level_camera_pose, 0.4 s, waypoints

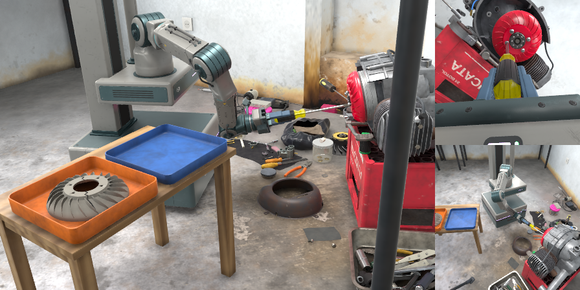R 219 618 1567, 98 -18 -12, -22 -78 -59, 31. Base. Camera 952, -2 42 91, 100 6 0
R555654642598482488478422441031 B500500500

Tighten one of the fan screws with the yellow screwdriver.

R555655642597481488478423440021
